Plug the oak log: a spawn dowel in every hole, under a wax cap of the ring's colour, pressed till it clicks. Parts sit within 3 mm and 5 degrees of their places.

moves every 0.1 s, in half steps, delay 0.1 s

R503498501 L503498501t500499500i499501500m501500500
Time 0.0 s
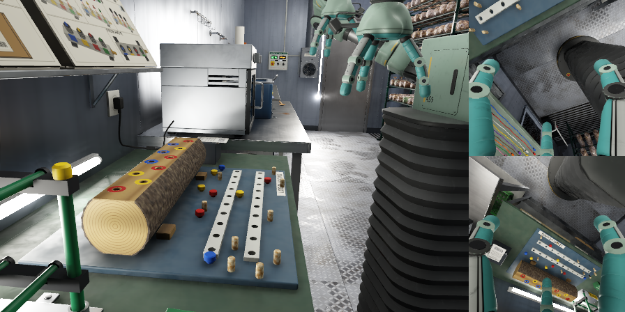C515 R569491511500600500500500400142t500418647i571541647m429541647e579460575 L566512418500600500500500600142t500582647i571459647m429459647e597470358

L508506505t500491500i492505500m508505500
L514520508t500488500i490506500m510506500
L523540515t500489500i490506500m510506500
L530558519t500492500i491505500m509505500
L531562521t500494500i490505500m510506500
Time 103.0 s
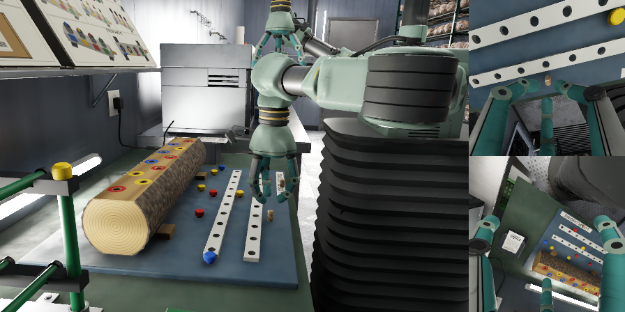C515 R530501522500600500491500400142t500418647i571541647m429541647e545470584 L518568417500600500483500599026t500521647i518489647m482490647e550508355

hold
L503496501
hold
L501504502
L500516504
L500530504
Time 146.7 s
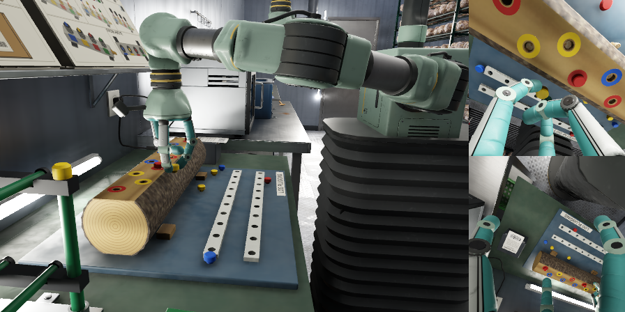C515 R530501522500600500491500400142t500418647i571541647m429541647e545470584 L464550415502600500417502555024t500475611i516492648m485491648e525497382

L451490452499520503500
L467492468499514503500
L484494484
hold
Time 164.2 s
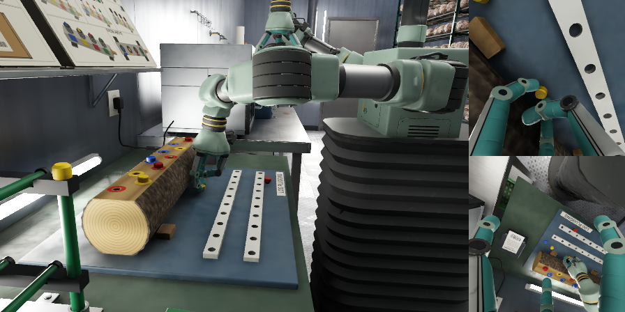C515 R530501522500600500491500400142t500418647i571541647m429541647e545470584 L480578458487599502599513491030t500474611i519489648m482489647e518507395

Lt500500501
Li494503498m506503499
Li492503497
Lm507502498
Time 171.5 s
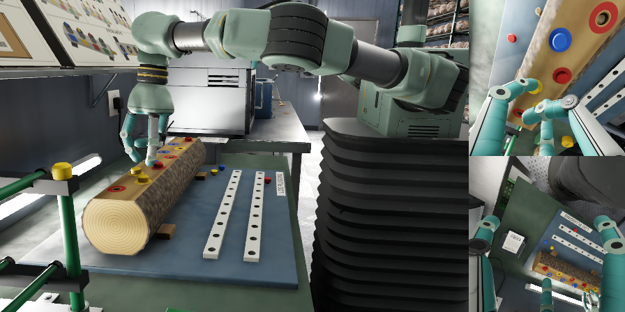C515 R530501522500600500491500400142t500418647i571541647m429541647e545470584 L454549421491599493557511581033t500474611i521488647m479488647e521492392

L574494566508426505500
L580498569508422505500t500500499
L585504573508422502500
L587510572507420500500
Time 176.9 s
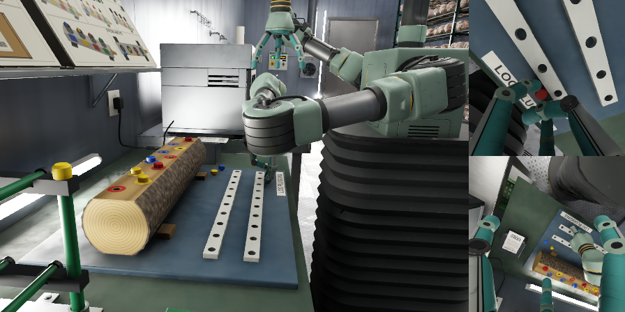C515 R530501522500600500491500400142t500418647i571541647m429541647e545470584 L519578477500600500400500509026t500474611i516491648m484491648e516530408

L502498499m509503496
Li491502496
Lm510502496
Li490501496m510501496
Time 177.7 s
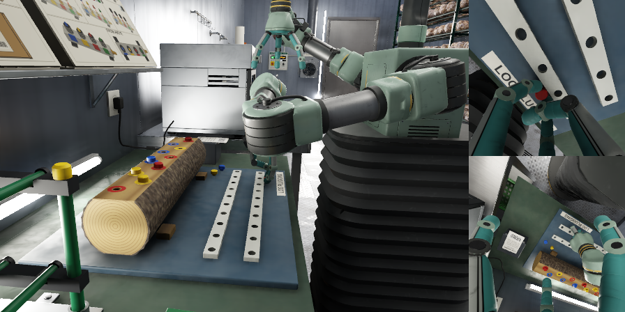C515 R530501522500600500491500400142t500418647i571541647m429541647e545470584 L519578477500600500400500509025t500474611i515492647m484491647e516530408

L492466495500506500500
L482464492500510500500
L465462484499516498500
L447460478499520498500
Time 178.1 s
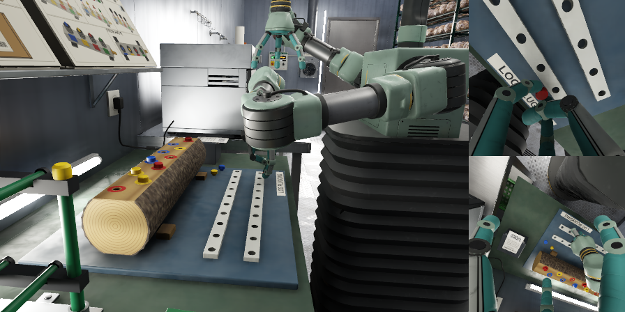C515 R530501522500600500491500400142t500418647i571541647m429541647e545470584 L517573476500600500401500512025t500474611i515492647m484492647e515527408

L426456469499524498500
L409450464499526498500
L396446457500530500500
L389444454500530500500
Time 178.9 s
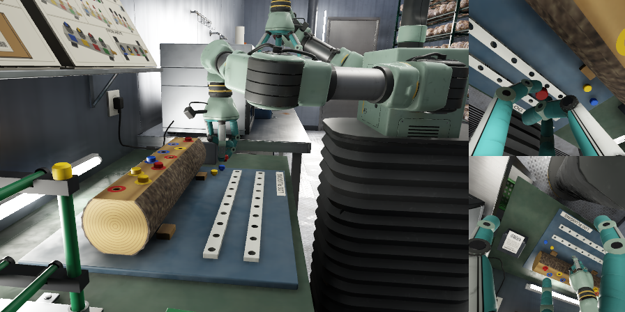C515 R530501522500600500491500400142t500418647i571541647m429541647e545470584 L487558463502600499409502542025t500474611i515492647m484492647e516508401

L392452450501532502500
L397458452501530502500
L407468457502528503500
L420476464500524504500
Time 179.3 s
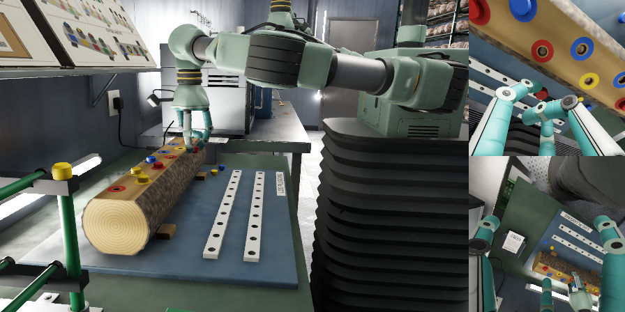C515 R530501522500600500491500400142t500418647i571541647m429541647e545470584 L469551455502600500418502557025t500474611i515492647m484492647e516500403

L438484470500520504500
L454490478499514503500
L475494485
L489496493
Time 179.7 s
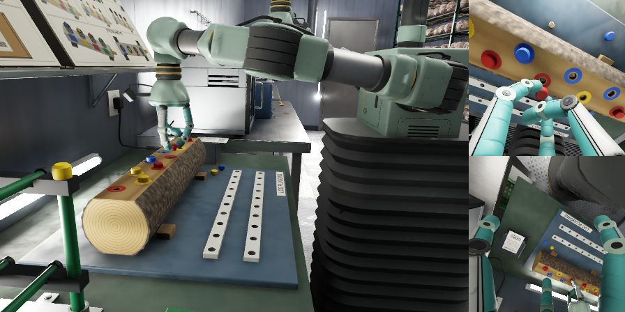C515 R530501522500600500491500400142t500418647i571541647m429541647e545470584 L459548450500600500424500565025t500474611i515492647m484492647e515496407

L499496498501502502500
hold
hold
hold
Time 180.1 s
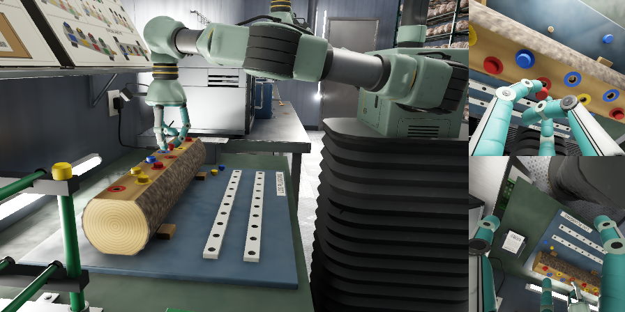C515 R530501522500600500491500400142t500418647i571541647m429541647e545470584 L458548450500600500425500566025t500474611i515492647m484492647e515496408

hold
hold
L504498500
hold
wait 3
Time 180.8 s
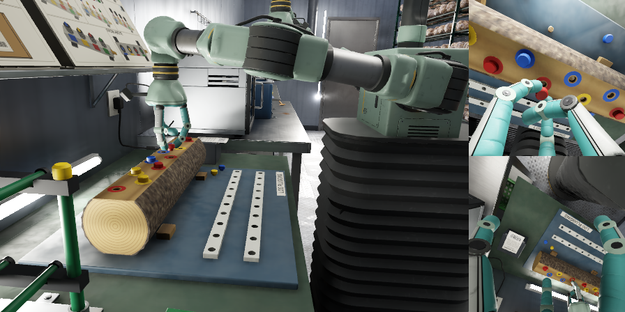C515 R530501522500600500491500400142t500418647i571541647m429541647e545470584 L458548450500600500425499566025t500474611i515492647m484492647e515496408

hold
L504508502
L502518503
L502528503
L503528501
L503518501
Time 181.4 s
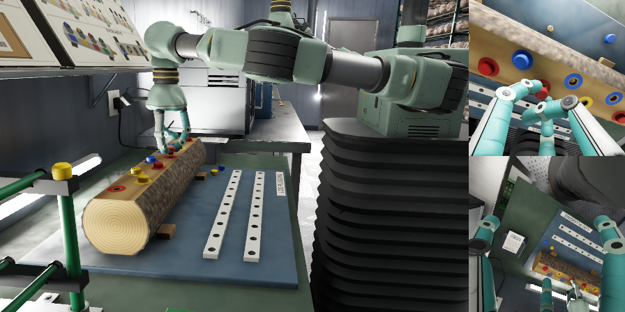C515 R530501522500600500491500400142t500418647i571541647m429541647e545470584 L458551450500600500425500566025t500474611i515492647m484492647e515498408

hold
hold
hold
hold
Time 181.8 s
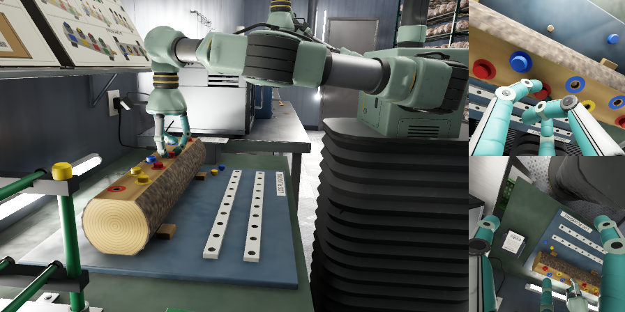C515 R530501522500600500491500400142t500418647i571541647m429541647e545470584 L458553450500600500425499566025t500474611i516492647m485491647e514499408

hold
Li504498499m496498499
hold
hold
Lt500500499i505497500m495497500
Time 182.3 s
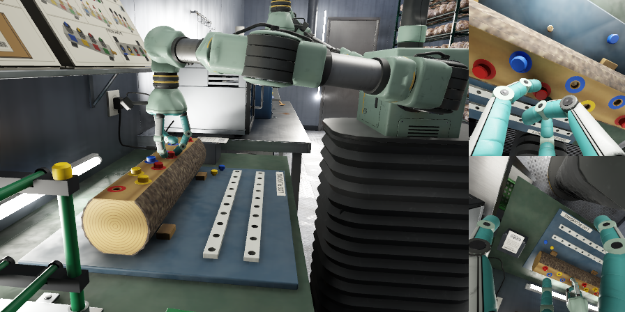C515 R530501522500600500491500400142t500418647i571541647m429541647e545470584 L458553450500600500425500566028t500474611i518491646m483490646e514499408

Li503498501m497498501
Lt500501501
Li500499500
hold
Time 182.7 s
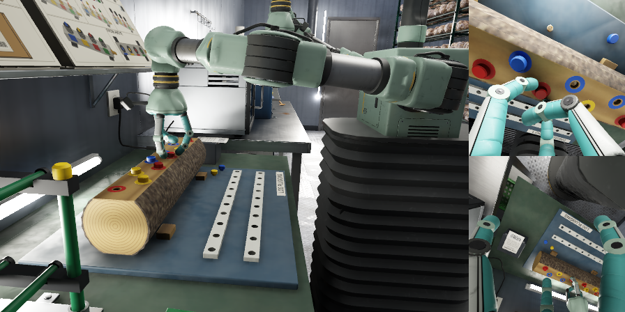C515 R530501522500600500491500400142t500418647i571541647m429541647e545470584 L458553450500600500425499566034t500474610i522489647m479488647e514499408

hold
Lt500500499
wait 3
L504484500t500500501
L510472501e496494509
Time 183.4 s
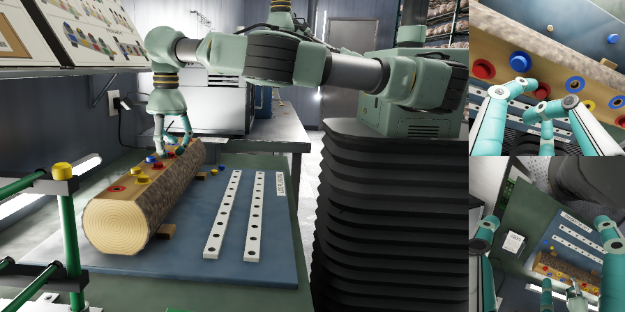C515 R530501522500600500491500400142t500418647i571541647m429541647e545470584 L458553450500600500425499566033t500475610i521488646m479488647e514499408

L523466503
L534468506t500500499
L531478505
hold
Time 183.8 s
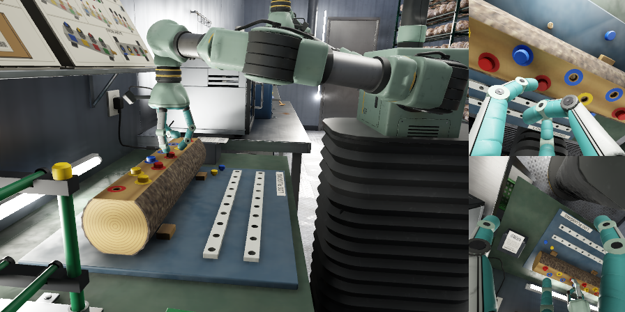C515 R530501522500600500491500400142t500418647i571541647m429541647e545470584 L460549451500600500425500566033t500475611i521488646m478488647e515498406

Lt500500501
hold
hold
L518494503499500498500t500532529i499500500m502501499
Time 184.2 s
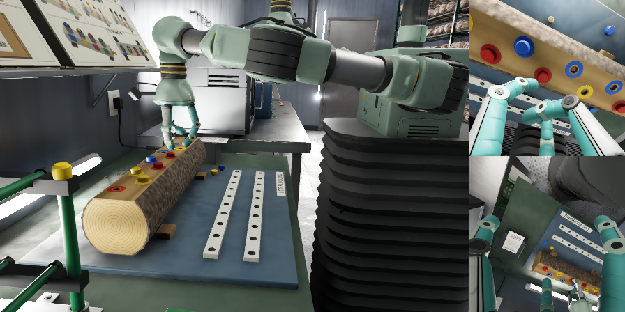C515 R530501522500600500491500400142t500418647i571541647m429541647e545470584 L462548451499600500425499566033t500475611i521488646m478488647e515497405

L536486506t500547535m502501500
L562476510
L581468515t500525512
L591464516
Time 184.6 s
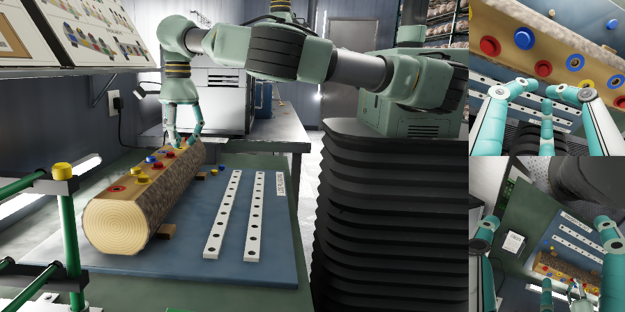C515 R530501522500600500491500400142t500418647i571541647m429541647e545470584 L466547452500600500425500566024t500514644i520488646m480489647e516496403

L592464518
L580468513t500501500
L564476511
L541484506
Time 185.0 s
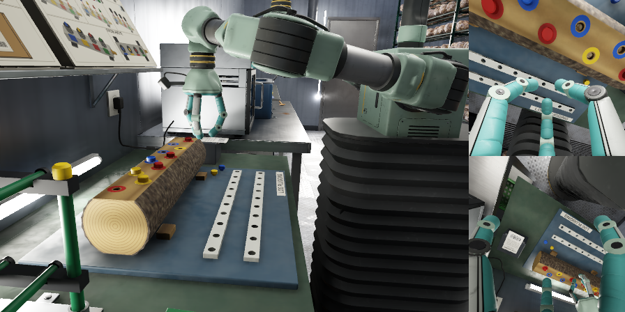C515 R530501522500600500491500400142t500418647i571541647m429541647e545470584 L480541455500600500425500566030t500522647i520488646m480489647e519494397

hold
L507496500
hold
hold
hold
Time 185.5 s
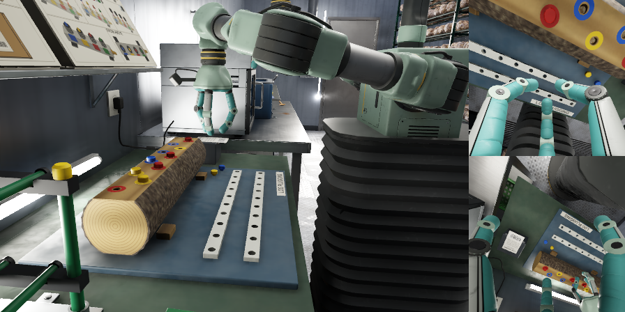C515 R530501522500600500491500400142t500418647i571541647m429541647e545470584 L485540456500600500425500566030t500523647i520488646m480489647e519493396

hold
B499502495
B498505486
B496509475
B494513465
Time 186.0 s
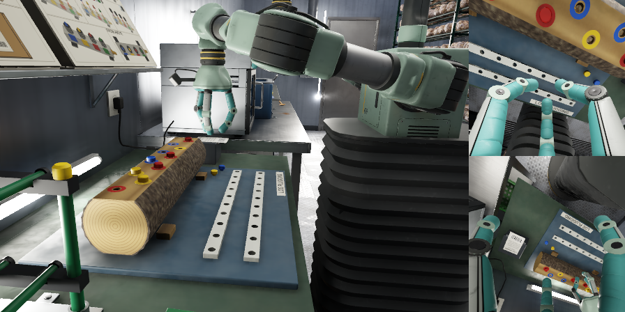C515 R531501523500600500489500401142t500418647i571541647m429541647e547470585 L484540458500600500426500568030t500523647i520488646m480489647e518493397

B492517455
B491520445
B491523437
B490526430
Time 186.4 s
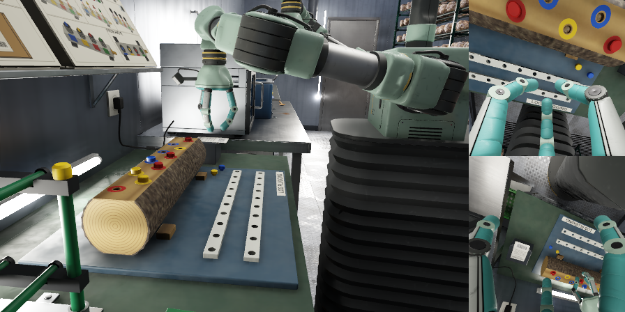C515 R541501527500600500474500403142t500418647i571541647m429541647e566470586 L485540470500600500438500578030t500523647i520488646m480489647e508493405

B489528424
B488530419
B488531415
B487532412
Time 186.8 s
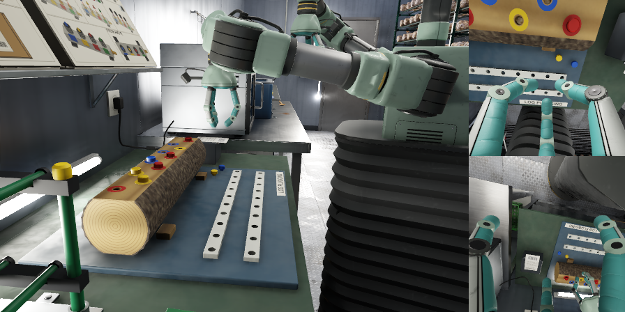C515 R553501530500600499456500410142t500418647i571541647m429541647e586470584 L487540485500600500453500588030t500523647i520488646m480489647e500493415

B487532411
B488533411
B488532413
B488531417
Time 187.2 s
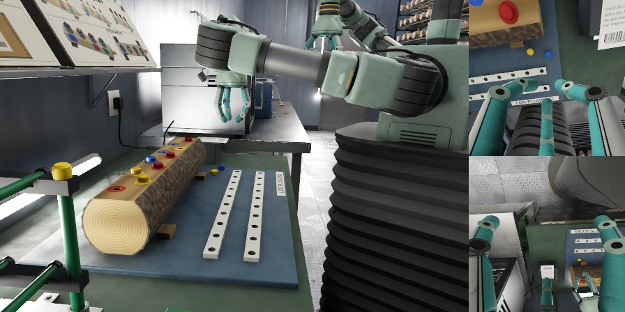C515 R572501531500600500434499425142t500418647i571541647m429541647e621470572 L496540505500600500479500598030t500523647i520488646m480489647e488493436

B488529421
B489527427
B490524433
B491522441
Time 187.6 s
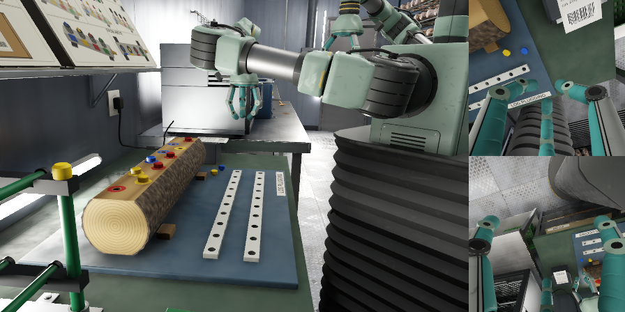C515 R584501528500600500421500439142t500418647i571541647m429541647e638470561 L505540516500600500498500600030t500523647i520488646m480489647e485493449

B492519449
B493515459
B495511470
B497507480
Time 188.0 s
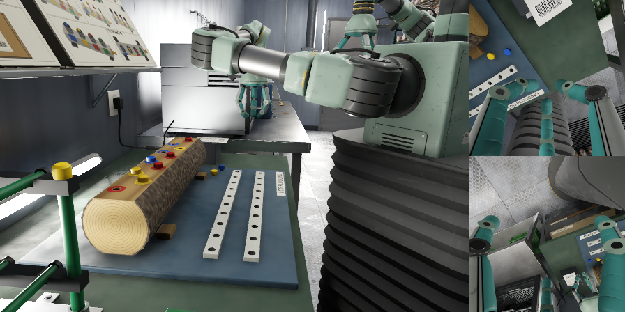C515 R592501525500600500414500450142t500418647i571541647m429541647e652470549 L512540524500600500511500599030t500523647i520488646m480489647e484493460

hold
hold
hold
hold
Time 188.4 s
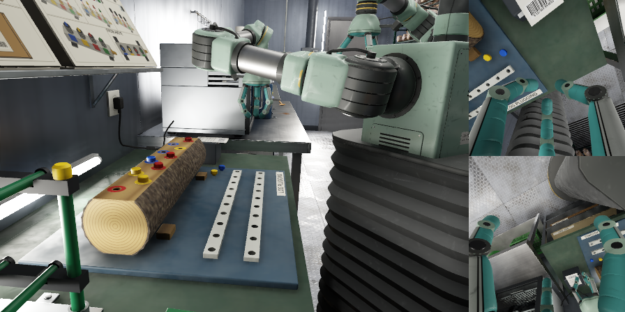C515 R594501524500600500412500452142t500418647i571541647m429541647e655470546 L514540525500600500513500599030t500523647i520488646m480489647e484493463

hold
hold
hold
hold
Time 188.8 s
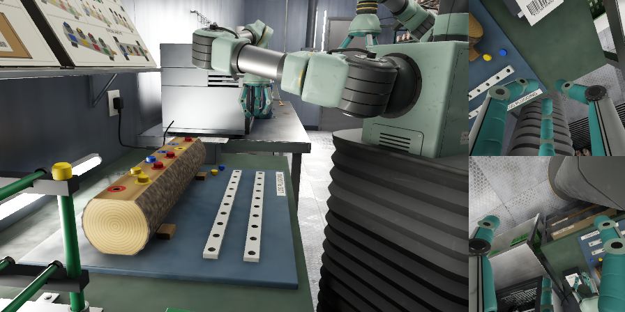C515 R594501524500600500412500452142t500418647i571541647m429541647e655470546 L514540525500600500513500599030t500523647i520488646m480489647e484493463

hold
L492508491500494500500t500501500m499499500
L483520482500488500500
L466538469500478500500
L450552460500472500500
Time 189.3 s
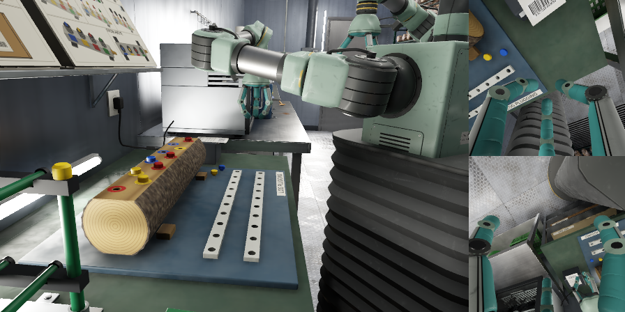C515 R594501524500600500412500452142t500418647i571541647m429541647e655470546 L513542524500600500510500600031t500523647i520488646m480488647e482495461

L437570449500462500500
L429580442500456500500
L424586438500454500500
L424586438500454500500
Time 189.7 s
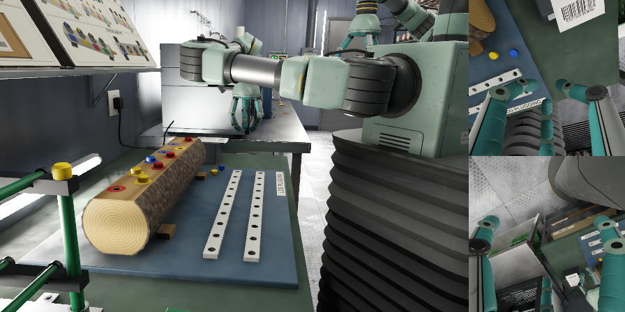C515 R594501524500600500412500452142t500418647i571541647m429541647e655470546 L504551517500600500492500600031t500524647i520488646m479488647e477502454

L433578442500458500500
L443566450501464502500
L456550461501470502500
L468538470499478503500
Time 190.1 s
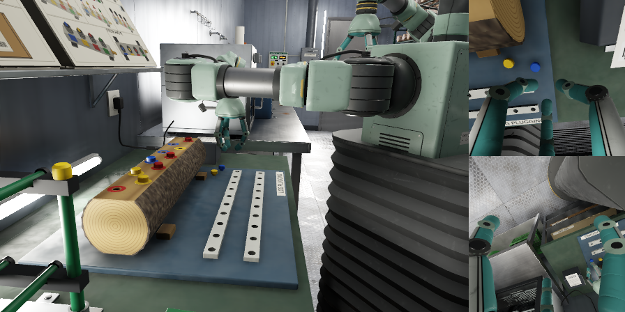C515 R594501524500600500412500452142t500418647i571541647m429541647e655470546 L493565508501600500469500595031t500524647i520488646m479488647e471511441

L482522481
L491510489500494500500
L500500496500498500500
L502498499
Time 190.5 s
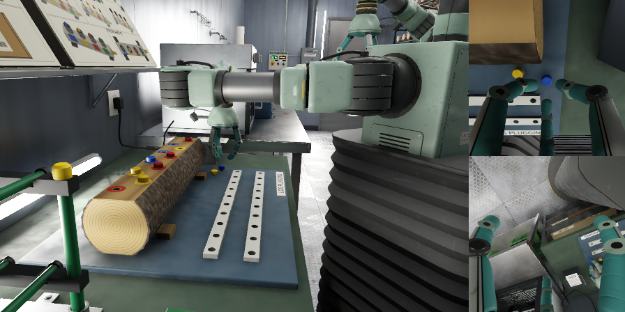C515 R594501524500600500412500452142t500418647i571541647m429541647e655470546 L488570504500600500460500592031t500524647i520488646m479488647e470514437

hold
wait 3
L503496501
hold
hold
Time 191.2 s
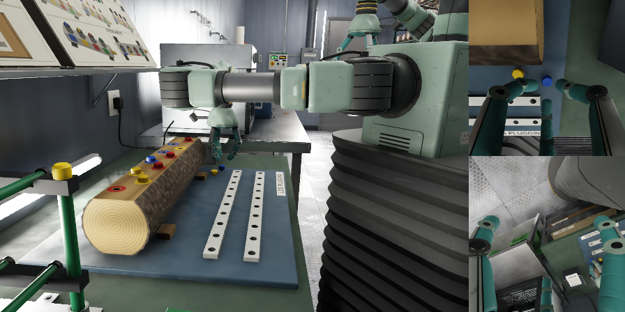C515 R594501524500600500412500452142t500418647i571541647m429541647e655470546 L488570504500600500459500591031t500524647i520488646m479488647e470514437

hold
L502510499
L501524497500498500500
L502534496
L501536497
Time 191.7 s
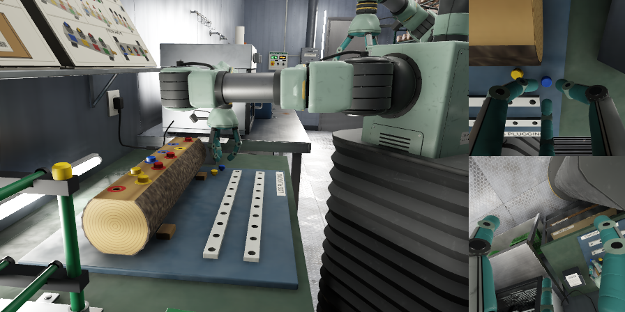C515 R594501524500600500412500452142t500418647i571541647m429541647e655470546 L488572504500600500459500591031t500524647i520488646m479488647e470516437

L503530498
L502522499
hold
hold
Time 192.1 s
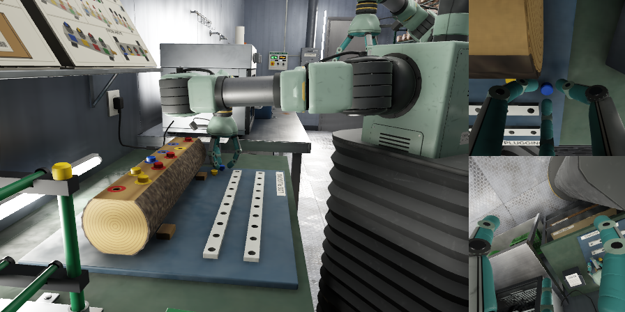C515 R594501524500600500412500452142t500418647i571541647m429541647e655470546 L488577504500600500458500591031t500524647i520488646m479488647e470518436

hold
hold
Lt500495500i496502500m505503500
hold
Lt500495500i496502500m505503500
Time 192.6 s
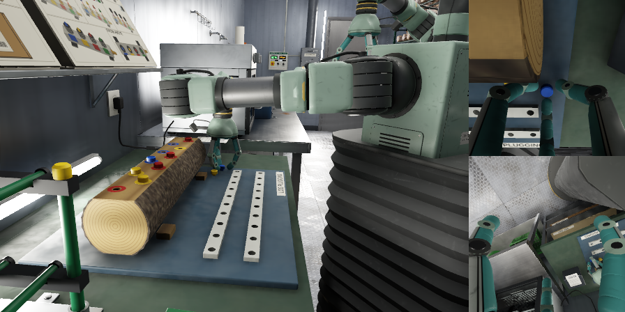C515 R594501524500600500412500452142t500418647i571541647m429541647e655470546 L488578504500600500458500591028t500521647i519489647m481489647e470519436

Lt500495500i496503500m506503499
Lt500495500i496502500m505503499
Lt500495500i496503500m505503500
Lt500499499i498501499m502501499
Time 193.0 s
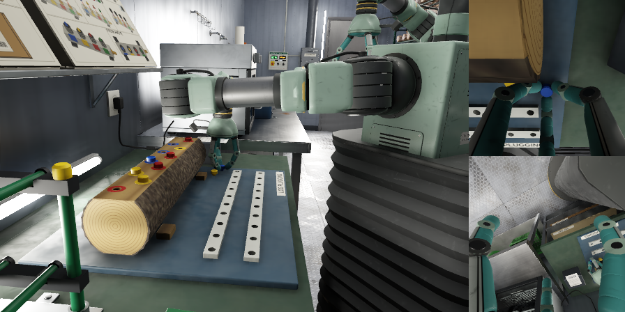C515 R594501524500600500412500452142t500418647i571541647m429541647e655470546 L488578504500600500458500591017t500516647i515491647m486492647e470519436

Lt500496497i494503496m506504496
Lt500492495i490506494m510506493
Lm511506494
L502490499
